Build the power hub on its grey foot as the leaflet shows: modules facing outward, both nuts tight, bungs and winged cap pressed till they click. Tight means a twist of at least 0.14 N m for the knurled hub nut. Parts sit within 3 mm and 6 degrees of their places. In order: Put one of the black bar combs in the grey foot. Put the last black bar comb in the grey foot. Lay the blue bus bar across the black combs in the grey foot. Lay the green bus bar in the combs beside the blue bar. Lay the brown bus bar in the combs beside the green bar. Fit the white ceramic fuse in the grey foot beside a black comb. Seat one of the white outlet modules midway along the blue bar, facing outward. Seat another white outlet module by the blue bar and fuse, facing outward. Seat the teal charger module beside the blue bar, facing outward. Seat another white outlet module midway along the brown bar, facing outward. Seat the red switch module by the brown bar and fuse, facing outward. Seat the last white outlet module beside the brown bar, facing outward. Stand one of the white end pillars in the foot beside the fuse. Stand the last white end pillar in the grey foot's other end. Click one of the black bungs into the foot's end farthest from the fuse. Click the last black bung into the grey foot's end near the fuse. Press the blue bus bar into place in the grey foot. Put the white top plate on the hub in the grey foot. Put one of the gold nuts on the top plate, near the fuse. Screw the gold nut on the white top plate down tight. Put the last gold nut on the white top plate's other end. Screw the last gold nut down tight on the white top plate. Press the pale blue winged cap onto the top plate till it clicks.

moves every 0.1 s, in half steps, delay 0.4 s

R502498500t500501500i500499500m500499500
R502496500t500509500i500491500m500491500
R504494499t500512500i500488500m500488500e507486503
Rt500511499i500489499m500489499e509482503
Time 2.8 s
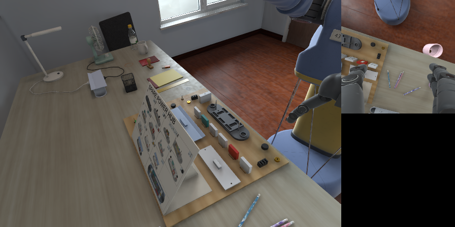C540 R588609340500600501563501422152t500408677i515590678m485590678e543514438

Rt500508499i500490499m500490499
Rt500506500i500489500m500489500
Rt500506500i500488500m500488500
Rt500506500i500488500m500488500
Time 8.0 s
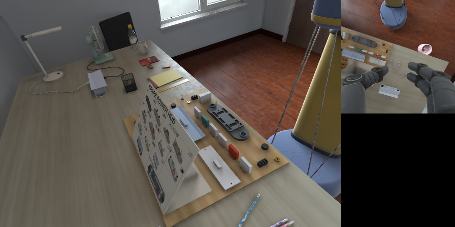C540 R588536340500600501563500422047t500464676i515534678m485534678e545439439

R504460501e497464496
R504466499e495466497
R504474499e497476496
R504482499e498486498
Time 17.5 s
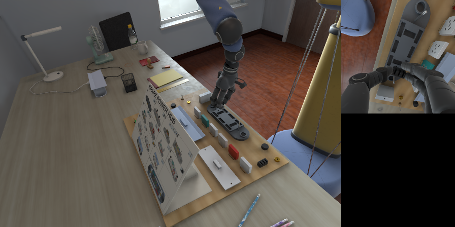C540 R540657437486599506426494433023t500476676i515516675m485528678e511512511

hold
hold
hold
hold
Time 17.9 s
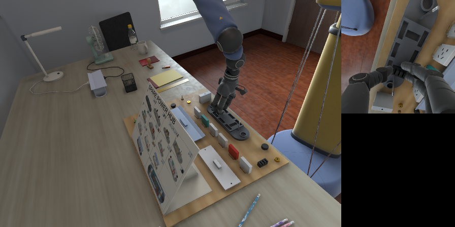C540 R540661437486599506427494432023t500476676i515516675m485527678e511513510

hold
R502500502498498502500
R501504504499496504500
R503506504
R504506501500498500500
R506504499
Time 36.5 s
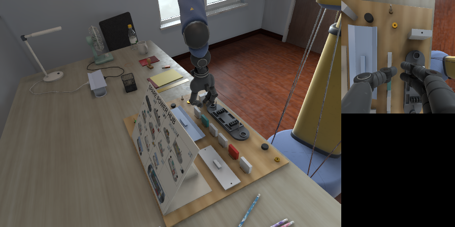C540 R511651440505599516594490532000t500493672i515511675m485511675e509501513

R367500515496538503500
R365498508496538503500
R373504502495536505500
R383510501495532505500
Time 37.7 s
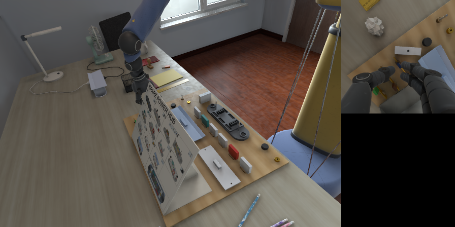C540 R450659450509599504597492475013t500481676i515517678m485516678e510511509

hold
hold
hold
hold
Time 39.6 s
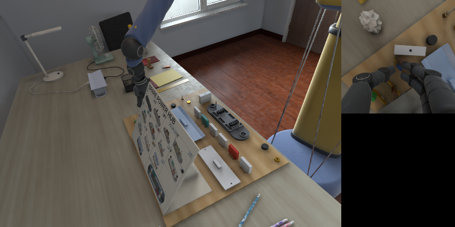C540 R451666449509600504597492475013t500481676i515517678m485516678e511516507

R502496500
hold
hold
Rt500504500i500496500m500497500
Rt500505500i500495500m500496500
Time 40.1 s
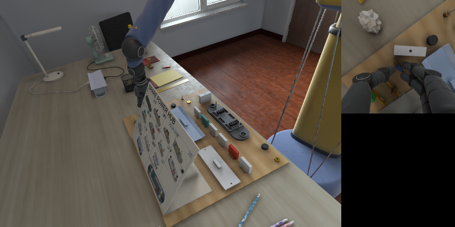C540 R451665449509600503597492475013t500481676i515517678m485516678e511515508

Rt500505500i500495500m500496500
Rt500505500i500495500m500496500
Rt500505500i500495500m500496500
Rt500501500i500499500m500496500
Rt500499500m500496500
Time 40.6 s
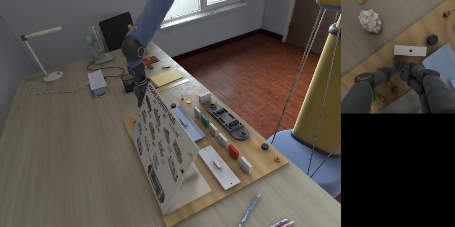C540 R451665449509600503597492475005t500486676i515513678m485513678e511515508

Rt500506498i500494498m500498499
Rt500512495i500490496m500495497
Rt500515493i500487495m500492496
R502494500i500486494
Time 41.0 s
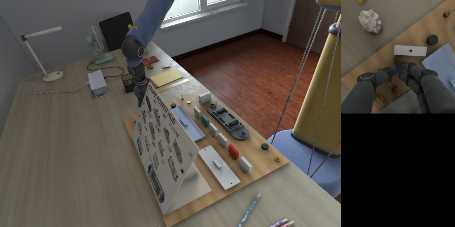C540 R451665449509600503597492475000t500487677i515512679m485509678e511515508

R502480500i500485494
R504464499
R508442501500500502500
R519424503
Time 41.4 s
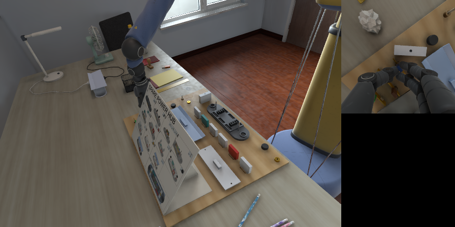C540 R451665449509600503597492475000t500491676i515511679m485504675e511515508

R545412505
R577416512502500500500e498446561
R604444516504500499500
R622474517504500499500
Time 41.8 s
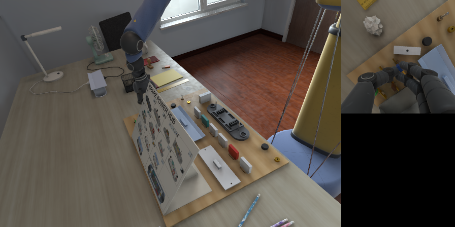C540 R452655449507600503597494475000t500491675i515511679m485504675e510508514

R631498511504500499500
R630506503
R634510490504500497500e504512514
R630508479e499508492
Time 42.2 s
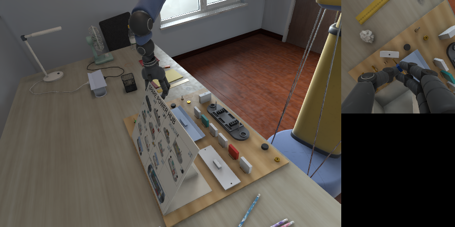C540 R471643452506600505597495475000t500491675i515511679m485504675e511499530

R628506463502498500500
R626508453502500500500
R618506442504500499500
R613508435e492524426
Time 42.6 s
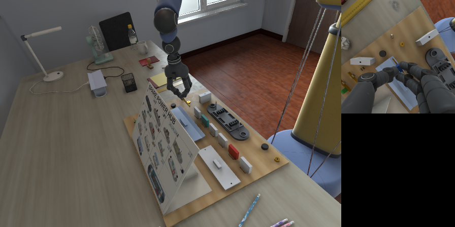C540 R498645451506600507597496475000t500491675i515511679m485504675e512500534

R608510430e493522420
R599516435502500500500t500511495i500484493
R568530457
R537536478
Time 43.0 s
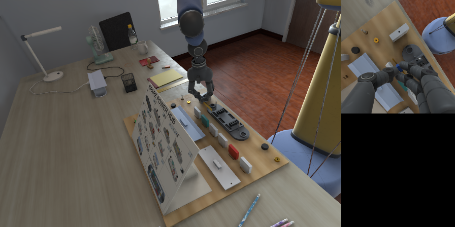C540 R522647440505599509597497475000t500491675i515511679m485504675e510504524

R513526494
hold
hold
hold
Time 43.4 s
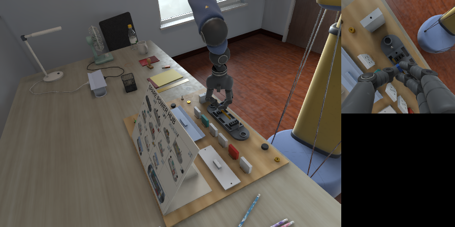C540 R536653430505599510597498475000t500491676i515511679m485504675e510510511

hold
hold
hold
hold
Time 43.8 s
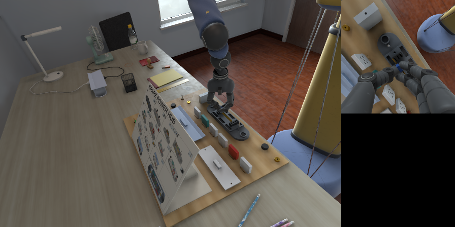C540 R537654430505599510597497475000t500491676i515511679m485504675e510511510

hold
R502498500499502496500
R502500500499502492500
R502502500498502490500
R502504500499502492500
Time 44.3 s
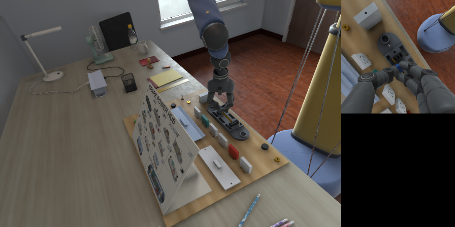C540 R537654430505599510597497475000t500491676i515511679m485504675e510511511

R502506502
R502508502500502498500
R504506497
R505504495
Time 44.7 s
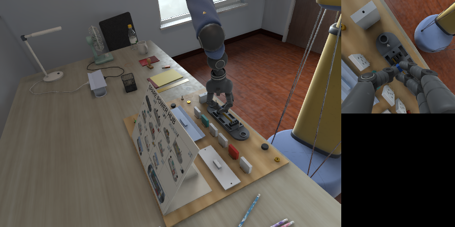C540 R537655430511599509596491474000t500491676i515511679m485504675e510512512

R504504497496500499500t500510496i500483492
R503506504491500497500
R501506506491500495500
R501506504493500497500
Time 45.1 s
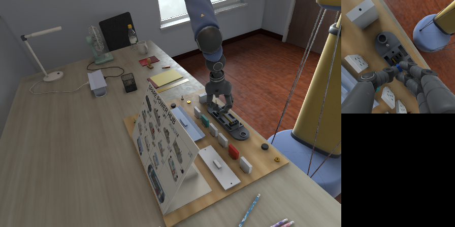C540 R537657430512599509596490473000t500491676i515511679m485504675e511513512

R500502502496500499500
hold
hold
hold
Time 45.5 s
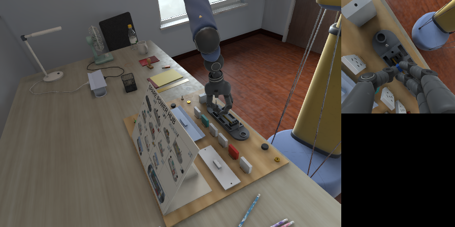C540 R537659430515599504595487473000t500491676i515511679m485504675e511515517

hold
hold
hold
hold
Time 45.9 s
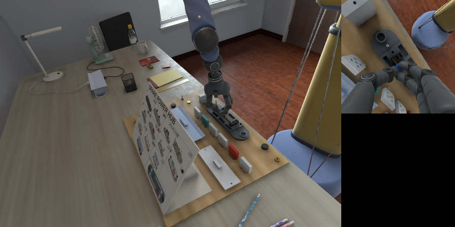C540 R537659430515599503595486473000t500491676i515511679m485504675e511515518

R502498500
hold
R504500499
hold
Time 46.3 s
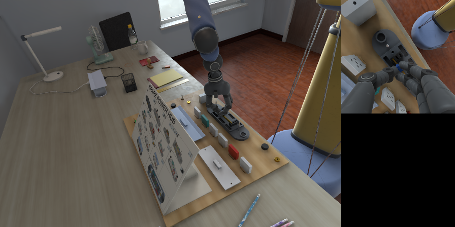C540 R537659430515599503595486473000t500491676i515511679m485504675e511515518

R502498500
hold
Rt500508497i500487494m500497499
Rt500503499i500495498m500499499
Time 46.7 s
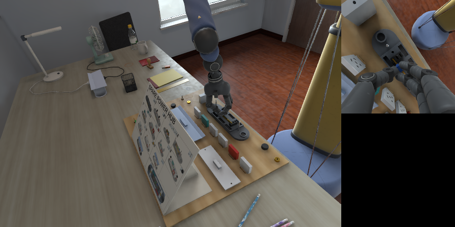C540 R537659430515599503595486473000t500491676i515511679m485504675e511515518

Rt500499500i500501500m500501500
Rt500498500i500502500m500502500
Rt500496500i500503500m500503500
Rt500496500i500503500m500505500
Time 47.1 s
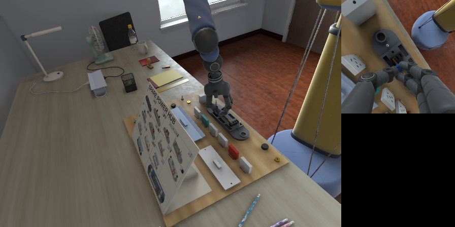C540 R536659430515599503595486473000t500491676i515511679m485504675e511515518

Rt500493500i500505499m500508501
Ri500503499m500508502
Rm500507502
hold
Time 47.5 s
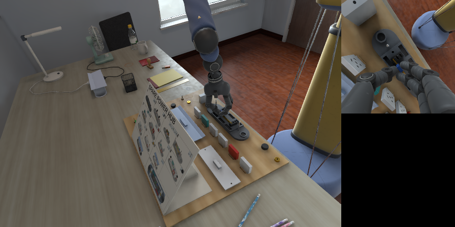C540 R536659430515599503595486473002t500487676i515515679m485507675e511515518

R504494499
R502478500
R496460503m500501501e497478509
R473456521e497466533
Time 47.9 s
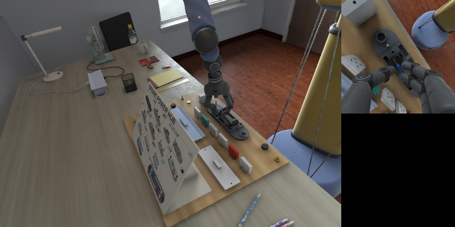C540 R536659430515599503595486473013t500482676i515518678m485515677e511515518

R444464541498500500500e501466557
R415480564496500499500i500499500e506474572
R400490573
R391498576496498501500
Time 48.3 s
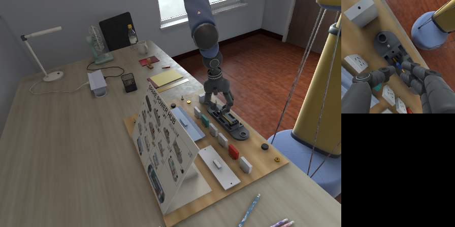C540 R534653432515599503595487473013t500482676i515518678m485517678e511511521

R388496569
R384498559496500503500e508490537
R382498545496500501500e505492517
R377498530494500501500e499494496
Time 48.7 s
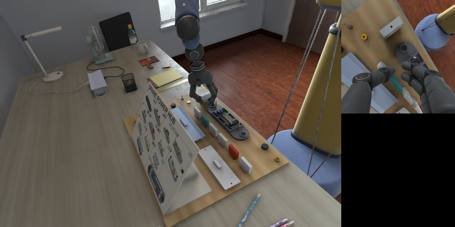C540 R514651446515599500596485474013t500481676i515517678m485517678e513506536

R371498517496500503500e493502471
R369496495496500503500
R375496476496500503500
R380496457496500503500
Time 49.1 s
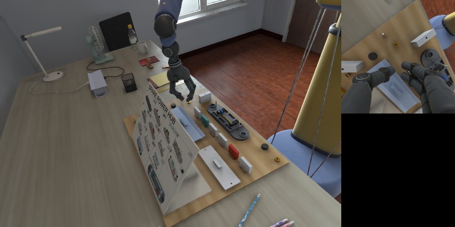C540 R489652456516599496596484475013t500481676i515517678m485517678e514504540

R386498446496498503500
R392498434497498505500
R402498433497500505500e501534356
R417500438497500505500
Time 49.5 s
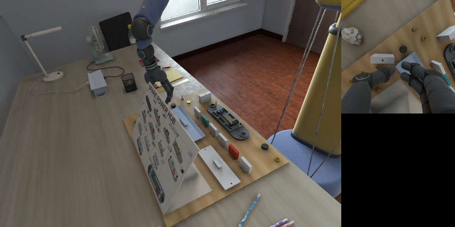C540 R462652452516598493595483476013t500481676i515517678m485517678e511506527

R433502450
R442506457498500502500e529558355
R453514463e539568356
R469528473e549584377
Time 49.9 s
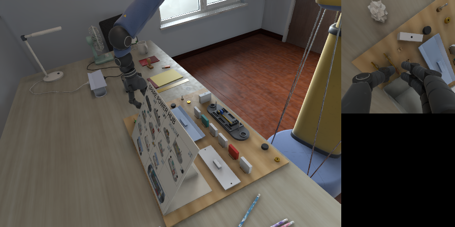C540 R440652439516598491596482477013t500481676i515517678m485517678e511512500

R490528485501500504500e541578418
R503516493e527556455
Re515530479
R509498503
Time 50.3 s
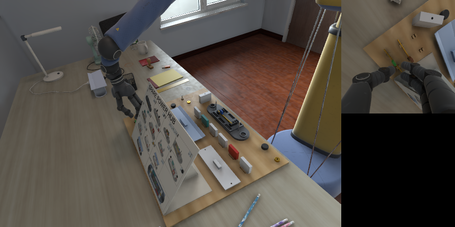C540 R429656432516598489596482477013t500481676i515517678m485517678e516523475

hold
hold
hold
hold
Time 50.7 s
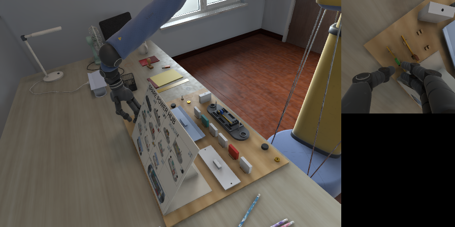C540 R428658431515598489596483478013t500481676i515517678m485517678e519527470

hold
hold
hold
R513508506498502502500
